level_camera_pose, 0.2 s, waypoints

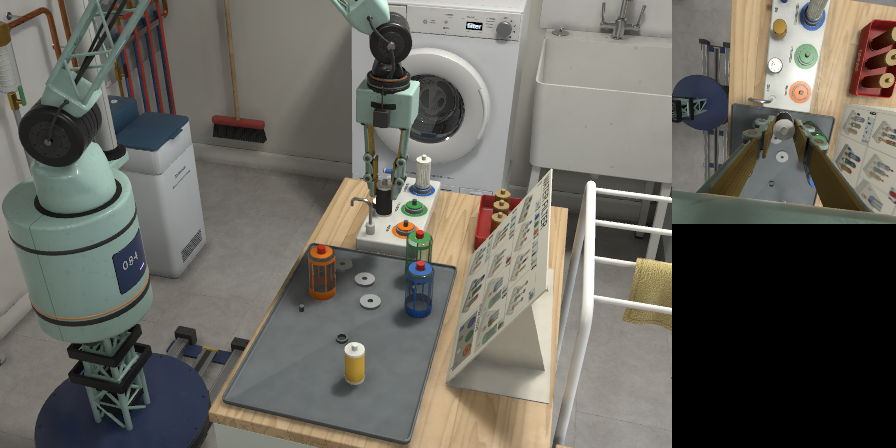R 96 838 1409, -1 100 -2, 96 0 -30, 36. Base. Camera 1035, -1 55 83, 100 2 0
R524709602499600498596500470036 B500500500

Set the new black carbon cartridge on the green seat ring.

R538714625501600500596499470026 B500499500
